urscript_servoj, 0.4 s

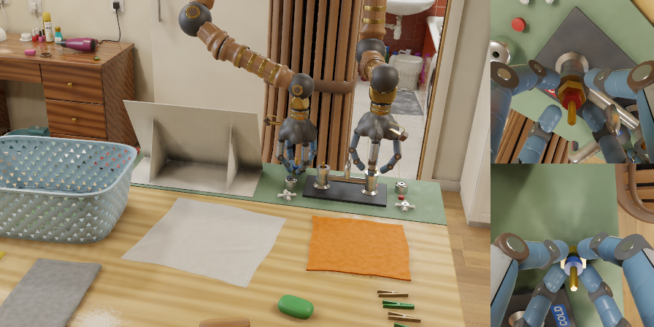R joints 17 45 -112 86 44 -71 -44, 442 85 25, 0 0 -100, -64 77 0, 23, tips 0 -19 178, 21 0 179, 0 24 179, -23 1 179. L joints 3 -3 9 104 1 -101 169, 504 340 101, 0 0 -100, 100 3 0, 43, tips 0 31 179, 31 0 178, 0 -31 179, -31 0 179. Torso joints 619. Base. Camera 2168 461 899, -85 -27 -44, -32 95 2
servoj([0.2980, 0.7853, -1.9571, 1.4943, 0.7616, -1.2446, -0.7649]) # right
rq_move(225) # right
set_thumb([0.000, -0.019, 0.178]) # right
set_index([0.021, 0.000, 0.179]) # right
set_middle([0.000, 0.024, 0.179]) # right
set_ring([-0.023, 0.001, 0.179]) # right
servoj([0.0589, -0.0516, 0.1627, 1.8141, 0.0092, -1.7609, 2.9508]) # left
rq_move(199) # left
set_thumb([0.000, 0.031, 0.179]) # left
set_index([0.031, 0.000, 0.178]) # left
set_middle([0.000, -0.031, 0.179]) # left
set_ring([-0.031, 0.000, 0.179]) # left
set_torso([0.619])
set_base([0.000, 0.000, 0.0000])

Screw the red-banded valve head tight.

rq_move(244) # right
set_thumb([0.001, -0.005, 0.170]) # right
set_index([0.007, 0.004, 0.172]) # right
set_middle([0.001, 0.002, 0.167]) # right
set_ring([-0.005, -0.002, 0.170]) # right
servoj([0.0590, -0.0498, 0.1628, 1.8123, 0.0095, -1.7620, 2.9533]) # left
rq_move(209) # left
set_thumb([0.000, 0.025, 0.179]) # left
set_index([0.027, 0.000, 0.179]) # left
set_middle([0.000, -0.026, 0.179]) # left
set_ring([-0.025, 0.000, 0.179]) # left
set_base([0.000, 0.000, -0.0001])
